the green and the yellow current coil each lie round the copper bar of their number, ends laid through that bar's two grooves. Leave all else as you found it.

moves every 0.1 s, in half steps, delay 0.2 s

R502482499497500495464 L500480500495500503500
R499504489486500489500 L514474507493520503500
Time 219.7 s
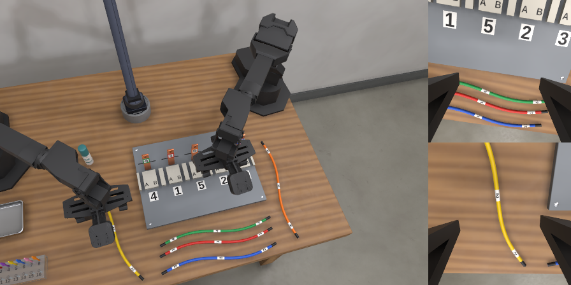C561 R442714313499600500593501535066 L515704340501600501594499535066

R495538476464500480500 L537464518490554503500
R492578469455498475500 L561456526487584502500
R490606469458496478500 L575450531486598502500
R492594479471496485500 L578454534487602502500
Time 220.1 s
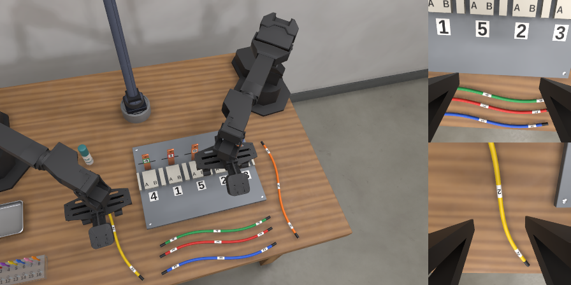C561 R441724310503599489594501535033 L519704342501600502599499512066

R497556488 L576464534489604501500
R498526496 L575468537489604501500
R499510498496498497500 L576472539489604501500
L576474539489604501500
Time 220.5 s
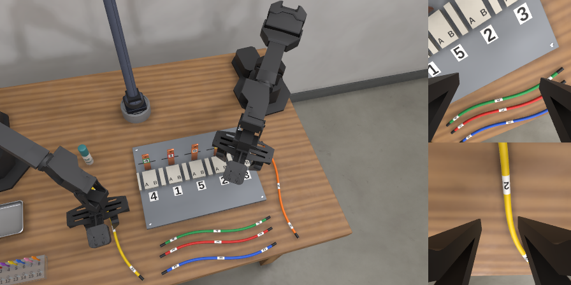C561 R439736308509597477593500536030 L530703346501600500589499454066

L576474539491604500500
L575474537491604500500
R502496499 L574476538492604502500
L559476531492582502500
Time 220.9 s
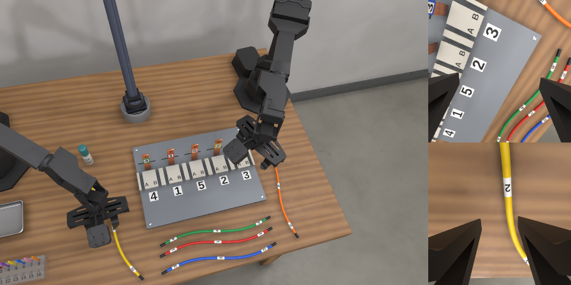C561 R439736308509597477593500536030 L543703353500600499540499409066

L537476522492550502500
hold
hold
R503500501499498498497
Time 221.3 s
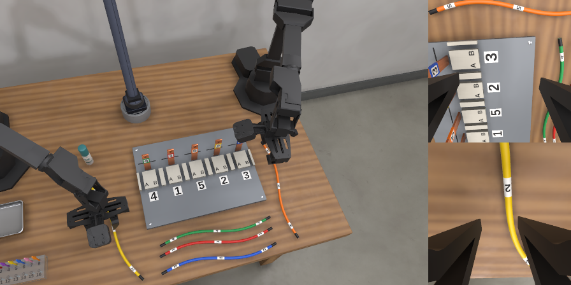C561 R439736308509597477593500536030 L549703356500600499513499401066

R506522517499496498500
R510548531499492498500
R511564532
R509566523
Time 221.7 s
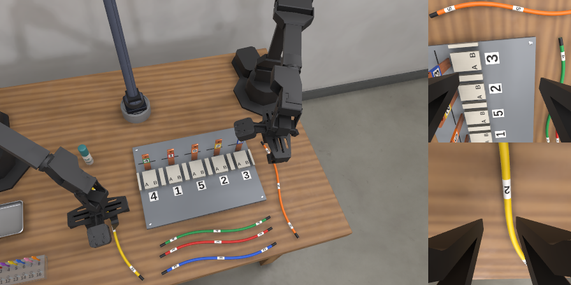C561 R440739309510597477593499537027 L549703356500600499512500401066

R505550511
R502532504
hold
R501510502500500500472
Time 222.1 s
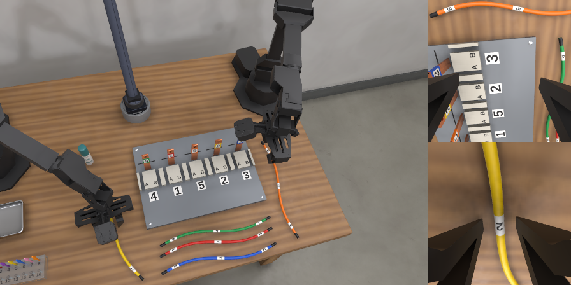C561 R441748312511597477592499539028 L549703356500600499512500401066

hold
hold
hold
hold
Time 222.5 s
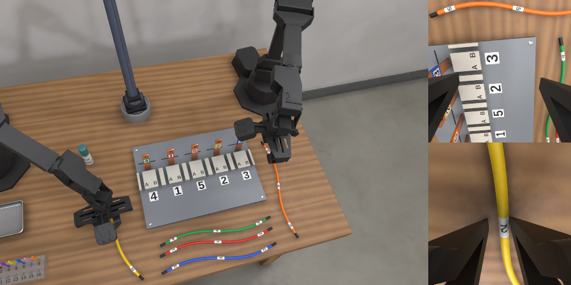C561 R440748311510597477592500539007 L549703356500600499512499401066

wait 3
R518444505499496494500
R527380505497494490500
R537336509497488488500
R551312509496480487500
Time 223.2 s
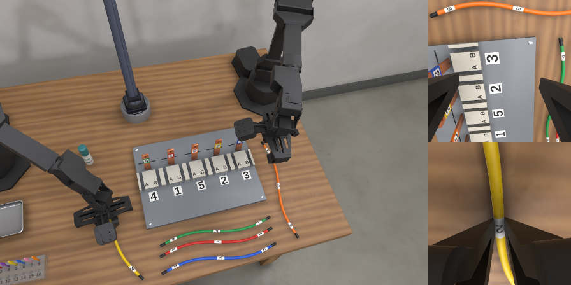C561 R440743312508597478591501541007 L549703356500600499512499401066

R575348522497460490500
R600392537498442496500
R626422550496424497500
R643452558494414501500
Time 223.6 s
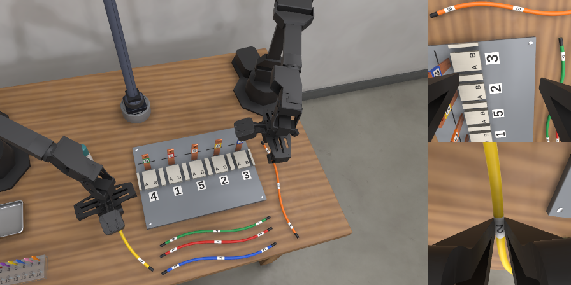C561 R451723315515597480580500560007 L549703356500600499512499401066

R652470563487410504500
R654480562477408507500
R651492561467410509500
R643506558462414509500
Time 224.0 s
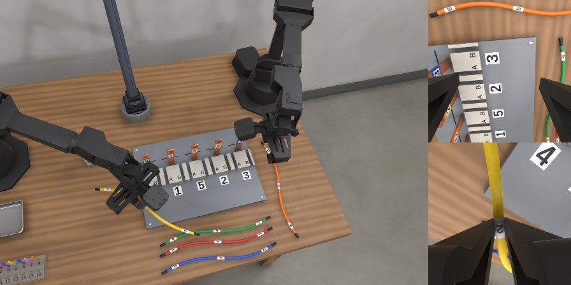C561 R474720324521596482541508591007 L549703356500600499512499401066

R624526551476426505500
R602548542494442501500
R567576524518464500500
R538598511535480499500
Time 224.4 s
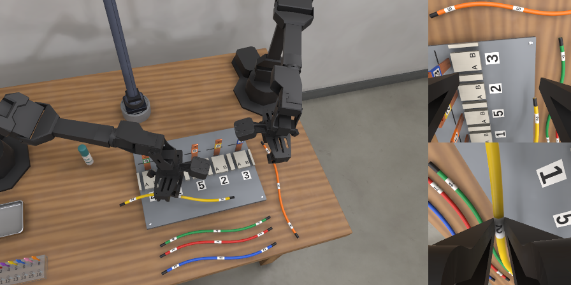C561 R491725332524595479505521598007 L549703356500600499512499401066

R519596498537492498500
R511578490529500495500
R510542493517502494500
R505520497
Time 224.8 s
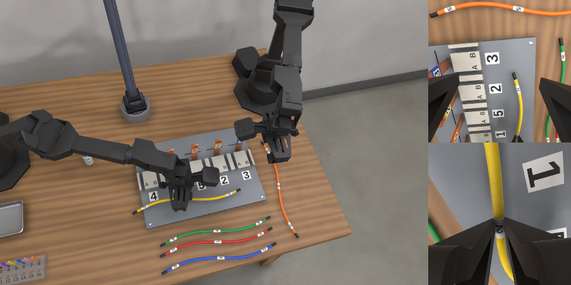C561 R495743333525597498496503600007 L549703356499600499512499401066

hold
hold
R504498498499500498517 L501478502
R502488499499500498523
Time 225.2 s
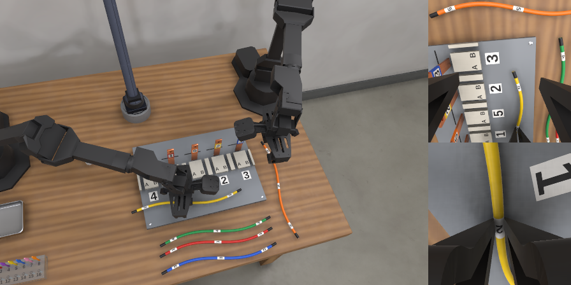C561 R495744333525597501497500600007 L549703356499600499512499401066

R492438502500500496500
R477382507501504493500 L495484498492500502464
R444348498501526497500 L457514479494500510500
R416322478502556499500 L411548454495498518500
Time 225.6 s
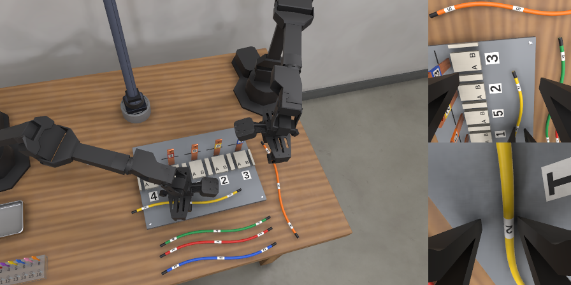C561 R492742332523597501498500600030 L549703356499600499512499401059

R388330460502584504500 L374576436496498524500
R366354451503598507500 L358588426497500526500
R357374451506602508500 L354586421493500528500
R356386454508600507500 L355586419493498528500
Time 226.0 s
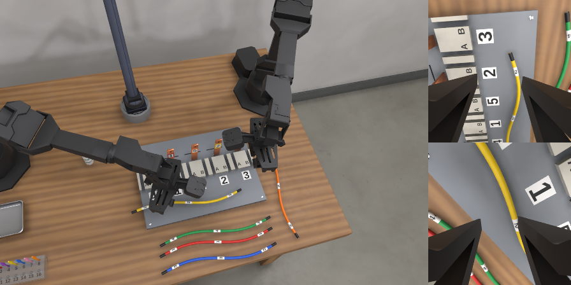C561 R478726328516599495535499594030 L535713349490599498513499401030

R362392457511596504500 L361588422494498525500
R366396460512594503500 L376586431493498519500
R371400462512590501500 L410562450
R379408465511584499500
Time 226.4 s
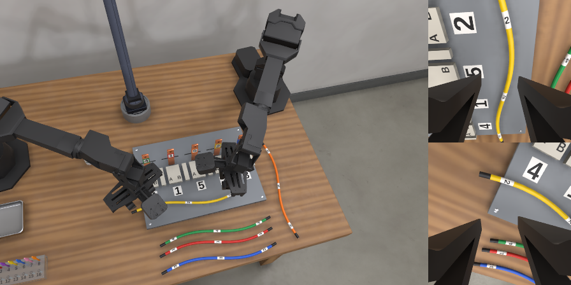C561 R457716321505600496579499561030 L514728338478597496514500401030

R411424476507562497500
R445442487 L487492486
R474456497499514494500
hold
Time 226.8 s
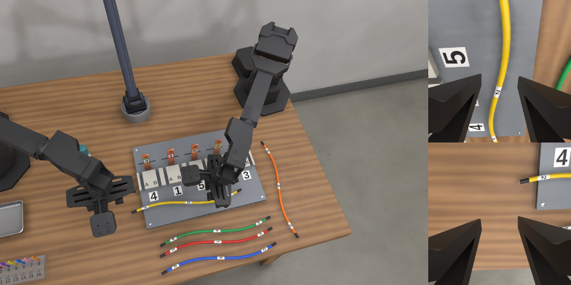C561 R443709317501600500596499528030 L508733335476597496514499401030

L490492489497500504497
L487512486497506504500
L485538483497512504500
L489558485496512502500
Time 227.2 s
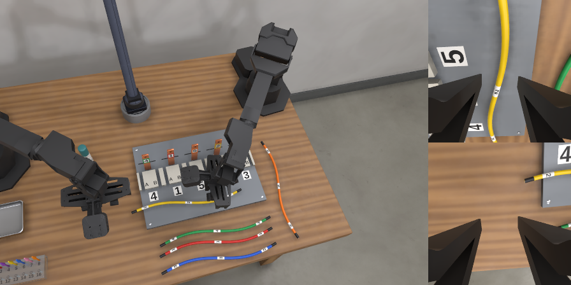C561 R442709316501600500596499526030 L508734335476597496514500401027

L492564493498508501500
L496550497
L497536504
L496518502
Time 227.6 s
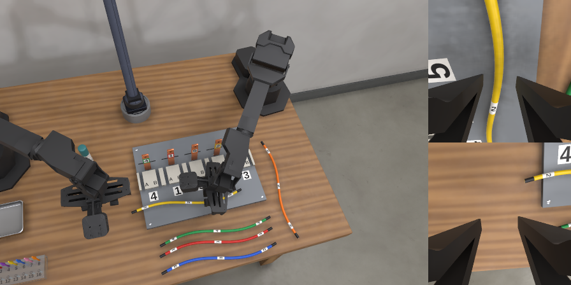C561 R442709316501600500596499526030 L507744333476597498508500400027

hold
L496506502499500503472
hold
hold
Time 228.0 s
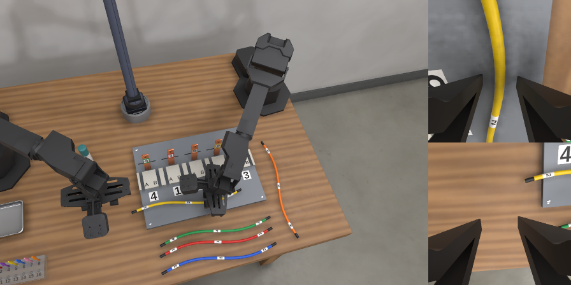C561 R442709316501600500596499526030 L507745334475597498508500400027

hold
hold
hold
hold
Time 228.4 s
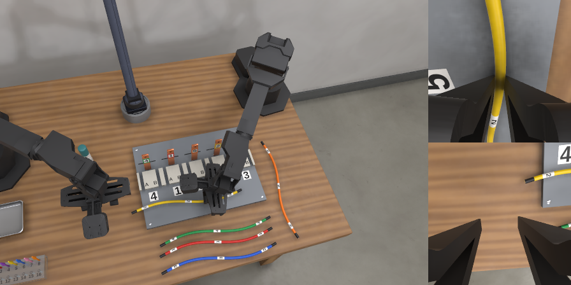C561 R442708317501600500596499526030 L507745334475597498509500400007

hold
L499442489494500501500
L500380487489500501500
L500330487487500502500
L497294488
L497296495485492505500
L499318507487482504500
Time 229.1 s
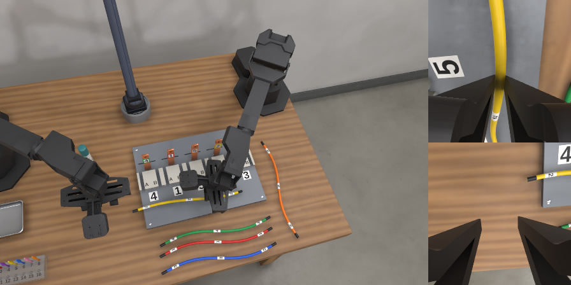C561 R442708317501600500596499526030 L508732334476597499509501400007

L500350522489464505500
L499378536489446505500
L497398550489430505500
L499416563491420504500
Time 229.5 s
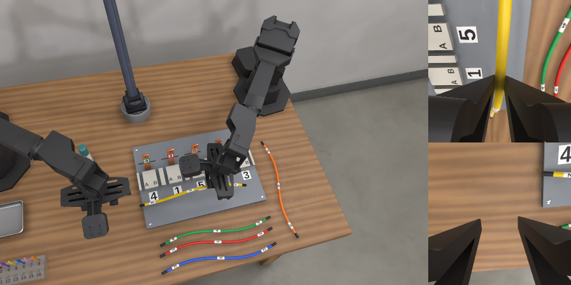C561 R442708317501600500596499526030 L508714336476597494526500403007

L498424565492414506500
L497430568490414507500
L500440569489414505500
L499448572491416504500
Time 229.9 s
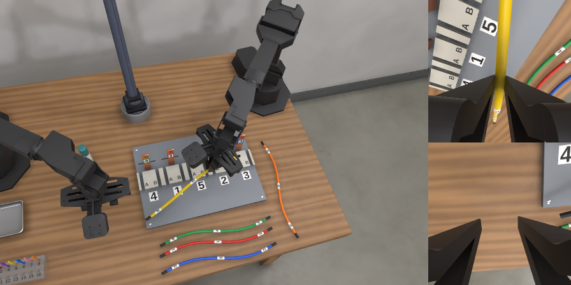C561 R442708317501600500596499526030 L508706347483597483572501431007

L500456575491416504500
L501462577493416503500
L502470579493414503500
L502476579495414503500
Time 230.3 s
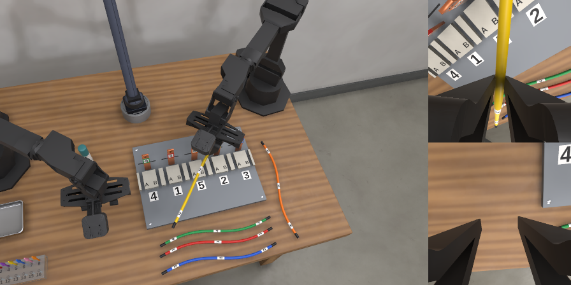C561 R442708317501600500597499526030 L508704356492597477595500467007

L501484577495416503500
L500494573495424503500
L498518561495438503500
L498544547495456503500
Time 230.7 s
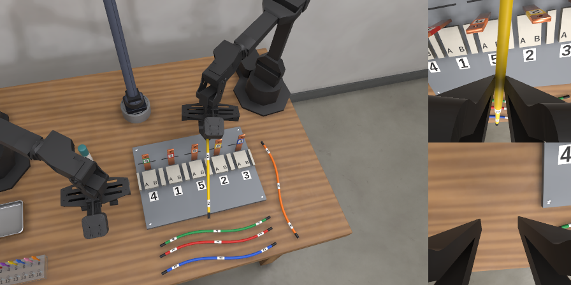C561 R442708317501600500597499526030 L508705369505597476598500520007

L499570531496474502500
L498582519
L498568510498498501500
L500544504499500498500
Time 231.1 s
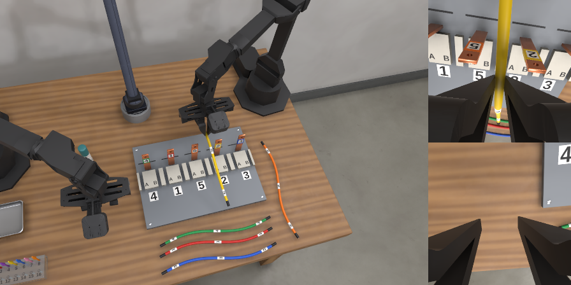C561 R442708317501600500597499526030 L508715374509597476594500535007

hold
hold
L506530517498502496500
L512558530499502494500
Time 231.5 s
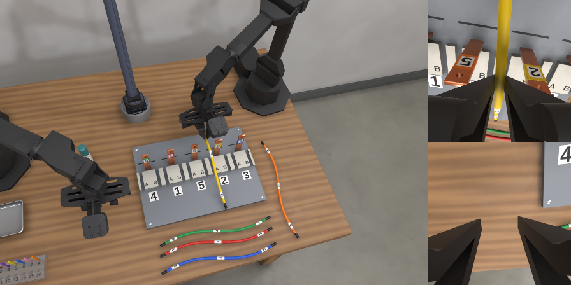C561 R442708317501600500597499526030 L508720374509597476593500536007

L510584531499502494500
L506596522
L504594509501502497500
L504586503503502501500
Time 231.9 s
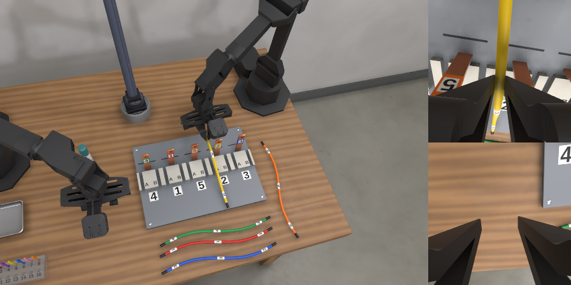C561 R441708317501600500597499526030 L509732378512596476593497536007

L503572501505502502500
L501558502508500503500
L501538502
hold
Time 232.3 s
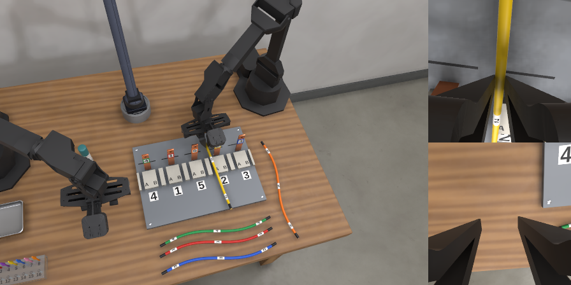C561 R441708317501600500597499526030 L509743379511597479594497535007

hold
hold
hold
hold
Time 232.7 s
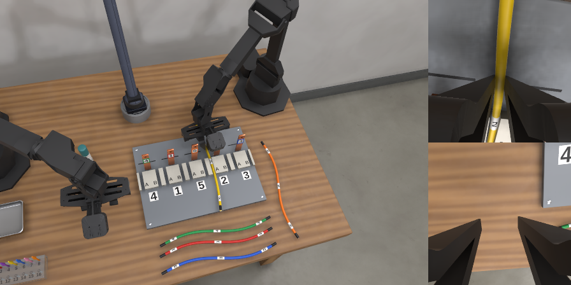C561 R441708317501600500597499526030 L509745379511597480594497535007

L503504501500500500523
hold
hold
hold
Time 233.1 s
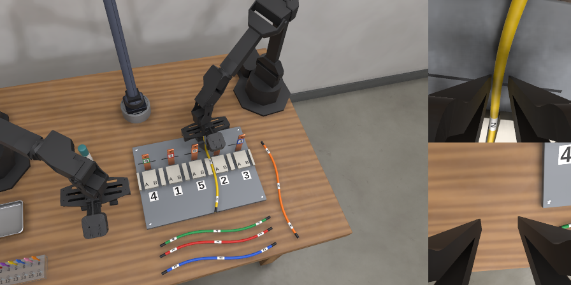C561 R441708317501600500597499526030 L510745379512597480594496535020

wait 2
L490498498
L483480510494500505500
L475464526492502506500
L462462551497516508500
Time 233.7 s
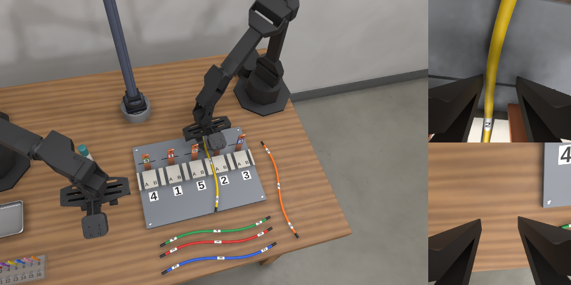C561 R441708317501600500597499526030 L511745380513597480594495535029

L460466570504530509500
L466480576509534509500
L473494568509532509500
L486510549507522505500
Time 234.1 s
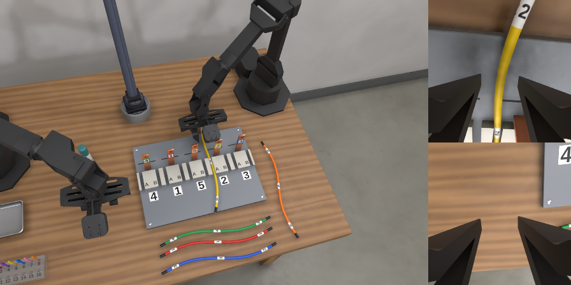C561 R441708317501600500597499526030 L505743390508598483597496522030

L493518528504512503470
L497514512
L498510505500502500500
hold
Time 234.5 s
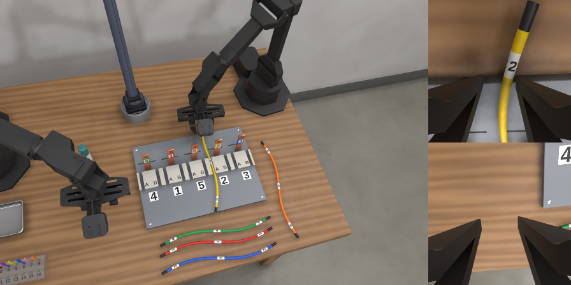C561 R441708317501600500597499526030 L504745395506599485599497515013

hold
hold
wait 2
L532486520511532499500
L566472540519562498500
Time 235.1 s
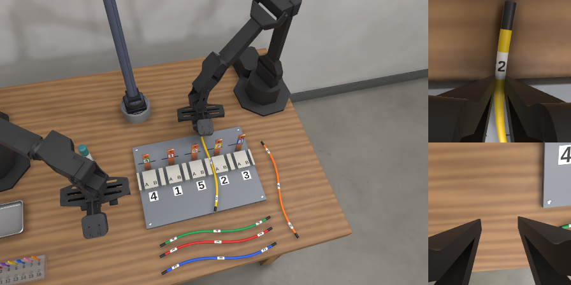C561 R441708317501600500597499526030 L504745395506599485599496515007

L594464557527584496500
L601458558530590497500
L597456545531590494500
L590454526531592490500
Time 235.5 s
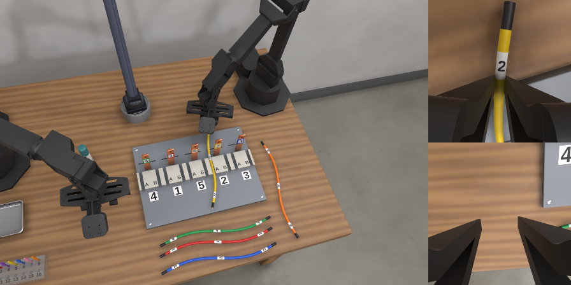C561 R441708317501600500597499526030 L516743402506600496596493473007

L583454498531590481500
L578452474534590473500
L560442449531586463500
L540436436529584455500
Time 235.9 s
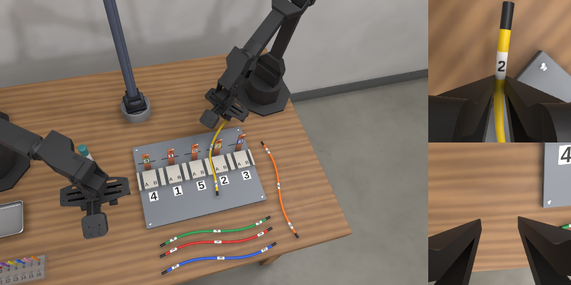C561 R441708317501600500597499526030 L530737404517598509569494427007

L517430430526578443500
L497422424523574436500
L482422425517574434500
L474426424513576438500
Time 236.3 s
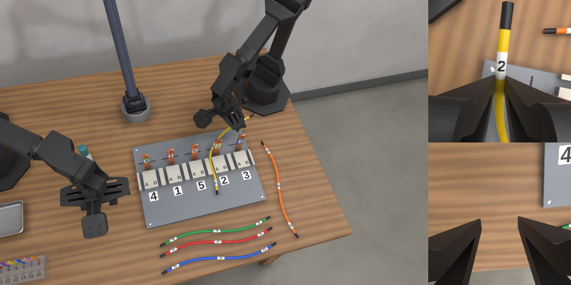C561 R441708317501600500597499526030 L535726393552585508523495403007

L479438424506582457500
L488450424502586481500
L498472421504590505500
L505490418508590525500
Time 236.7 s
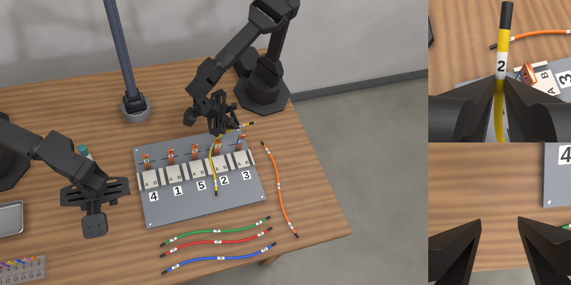C561 R441708317501600500597499526030 L533718383569572489484501401007

L512508419518584542500
L517526421528576553500
L515548420539568559500
L512560419546562560500
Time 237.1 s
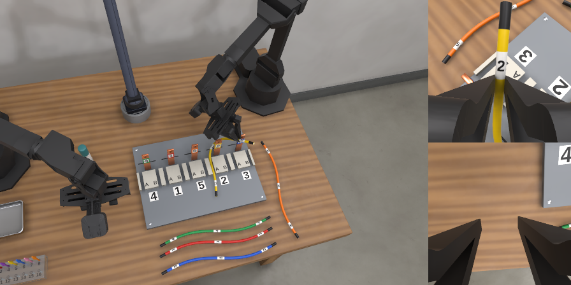C561 R441708317501600500597499526030 L533721371546584471439506421007

L502564421552560553500
L490568427552558544500
L472560442542552531500
L460548459528542522500
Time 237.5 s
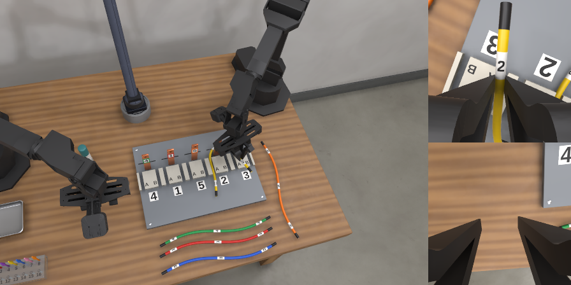C561 R441708317501600500597499526030 L534732361513599489413506451007

L465528477515526513500
L475512485508514507500
hold
hold
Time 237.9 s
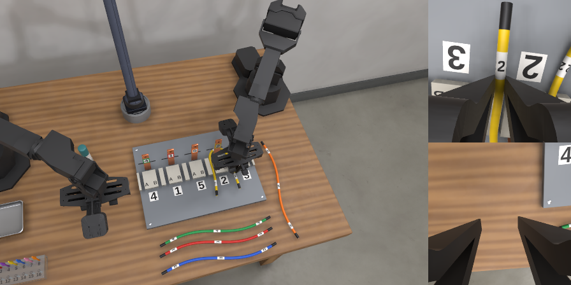C561 R441708317501600500597499526030 L529739357503600501405503470007

L495492494482500500500
L495494494471500499500
L496504495475500499500
L494506496487502502500
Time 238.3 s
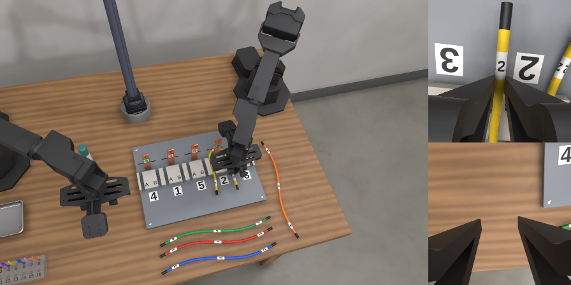C561 R441708317501600500597499526030 L529742357504600496405503469007

L496508495503502505500
L496510497510502506500
hold
hold
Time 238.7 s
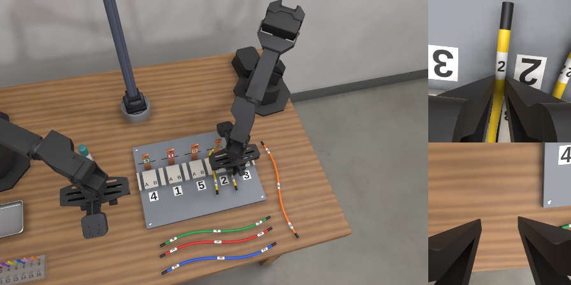C561 R441708317501600500597499526030 L529744357503600496404502471007

hold
hold
L498494492499498503519
hold
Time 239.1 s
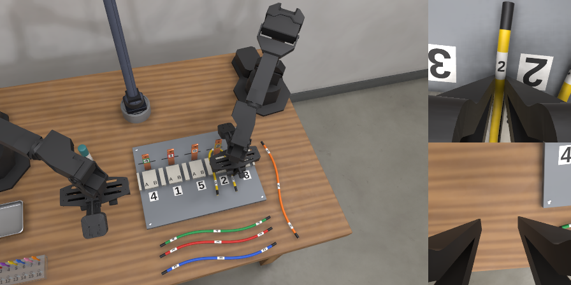C561 R441708317501600500597499526030 L529745357502600499404502471007

hold
L498492492498500501500
L497488493501500502500
L495468498512500506500
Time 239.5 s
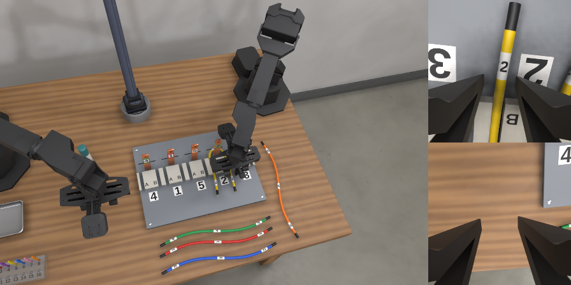C561 R441708317501600500597499526030 L529745357502600499405501470026

L489448505525502510524
L471448527537504513500
L453462549540506514500
L439482562539508512500
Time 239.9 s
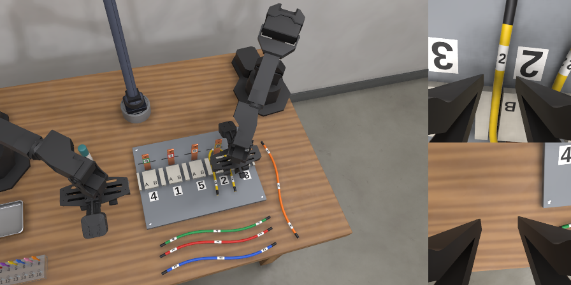C561 R441708317501600500597499526030 L528740359498599510404501471035

L437496563535508512500
L452514547524508508500
L470526530
L482516518502500504500
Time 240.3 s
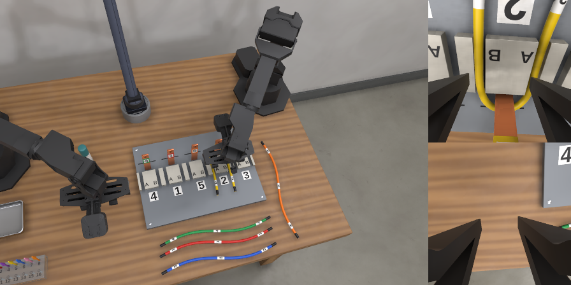C561 R441708317501600500597499526030 L520739369494595530403501475050

L488502517495498504500
L491494513
hold
hold
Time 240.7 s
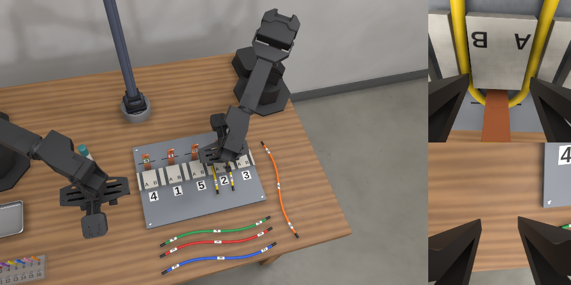C561 R441708317501600500597499526030 L518743371493595531403501475050

L493484503
L493478499496498502500
L499448480495492503500
L507416454494482501500
L518402418490462498500
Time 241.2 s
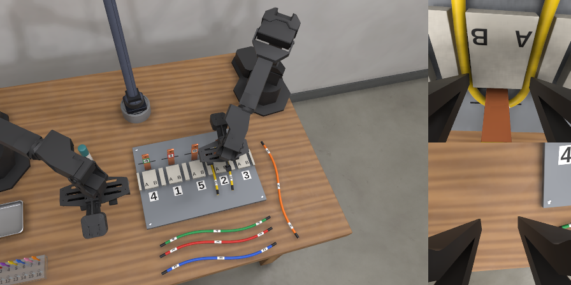C561 R441708317501600500597499526030 L518742372493595532403501474050

L529410389487440495480
L532430363483416493500
L535456346483398493500
L540480339485388492500
